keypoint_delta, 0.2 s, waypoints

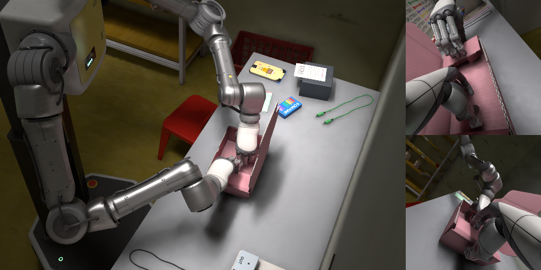R 104 1241 934, 26 91 34, 39 -42 82, 51, tips 13 17 134, 25 84 135, 6 84 135, -12 84 131. L 166 1294 1065, 1 98 18, 6 -18 98, 15, tips 16 -27 122, 18 -70 122, 7 -47 81, -11 -44 71. Base. Camera 2152, 2 74 67, 100 -3 0

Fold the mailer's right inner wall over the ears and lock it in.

R502502506501499497497506491t500501500i500500500m500499500r500500500 L500509502500498510499502495t500500500i497485506m500500500r500500500 B500500500
